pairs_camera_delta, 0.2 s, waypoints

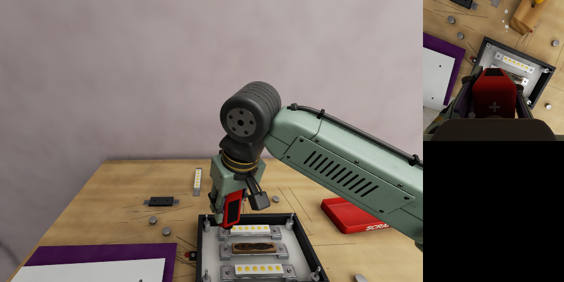R 36 145 431, -8 76 64, 92 -20 35, 41. Base. Camera 513, 0 -88 -48

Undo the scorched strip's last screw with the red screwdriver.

position x=+0 y=-4 z=-2 rotation rx=-0.5 ry=+0.5 rz=-0.3 grip=-12 | base forward=+0 left=+0 turn_left=+0.0
